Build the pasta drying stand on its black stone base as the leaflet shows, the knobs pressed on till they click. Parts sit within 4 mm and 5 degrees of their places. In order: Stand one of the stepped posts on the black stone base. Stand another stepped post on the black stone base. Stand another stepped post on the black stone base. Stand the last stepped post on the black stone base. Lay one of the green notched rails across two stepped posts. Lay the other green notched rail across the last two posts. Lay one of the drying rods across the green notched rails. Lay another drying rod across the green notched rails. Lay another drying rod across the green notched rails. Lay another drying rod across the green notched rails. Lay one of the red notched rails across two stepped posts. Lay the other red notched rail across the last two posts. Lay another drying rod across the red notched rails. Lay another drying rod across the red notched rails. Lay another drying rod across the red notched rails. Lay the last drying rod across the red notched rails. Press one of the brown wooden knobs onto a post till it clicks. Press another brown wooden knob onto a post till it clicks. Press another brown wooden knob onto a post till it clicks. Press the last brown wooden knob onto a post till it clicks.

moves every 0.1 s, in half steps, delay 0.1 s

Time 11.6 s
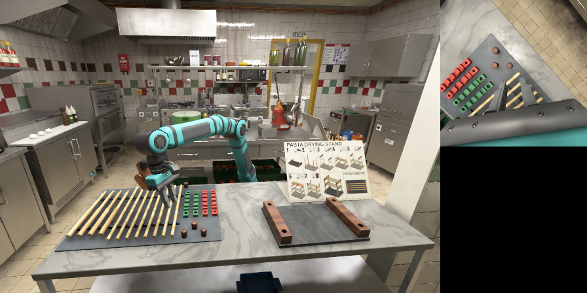C520 R453612401520598491453502412027

R380538552501552502500
R378538552502552503500
R379536553502552503500
R379536554503552503500
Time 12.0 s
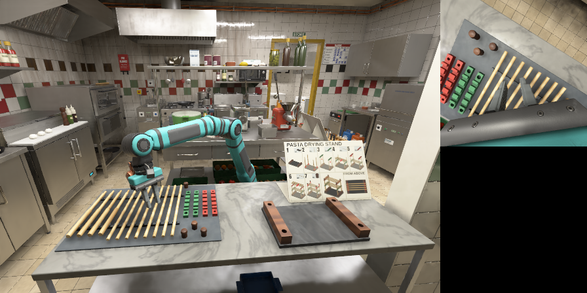C520 R434618408516598487430502429027

R378536555502550504500
R378538557502550504500
R378538557500550503500
R377538558501552503500
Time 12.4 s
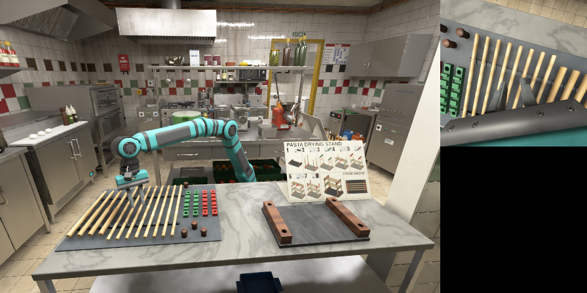C520 R415624417511598484413501450027

R378538560501552503500
R382536559501550503500
R390534556501546503500
R410528545501536502500
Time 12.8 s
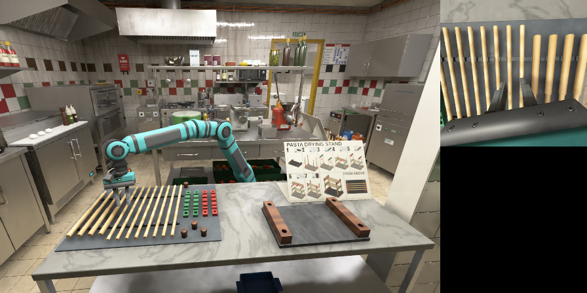C520 R398630424506598482404501473027

R435518533502526502500
R464508520500516502500
hold
hold
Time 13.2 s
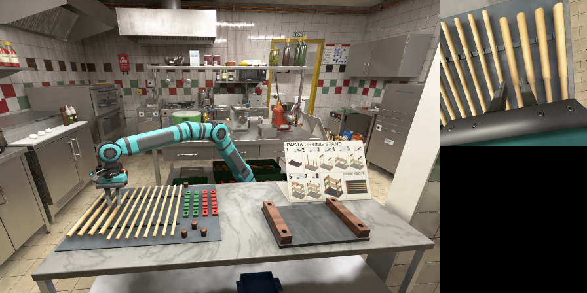C520 R386634430502598482401500489027

hold
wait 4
R500496500
hold
hold
